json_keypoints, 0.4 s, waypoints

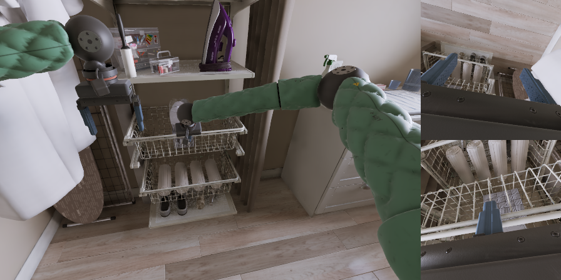R 920 -58 125, 49 0 -87, 0 100 0, 0. L 625 146 369, 0 0 -100, 0 100 0, 110. Camera 150 -16 608, 83 -16 -54, -19 -98 0
{"right": {"points": [861.0, -58.0, 229.6, 919.8, -68.4, 125.0, 919.8, -48.4, 125.0]}, "left": {"points": [624.8, 145.8, 489.4, 624.4, 210.8, 369.5, 624.6, 80.8, 369.4]}}

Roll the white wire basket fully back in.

{"right": {"points": [871.3, -58.1, 232.2, 930.2, -68.8, 127.7, 930.3, -48.8, 127.6]}, "left": {"points": [624.9, 145.9, 489.2, 624.6, 211.1, 369.4, 624.8, 81.1, 369.1]}}
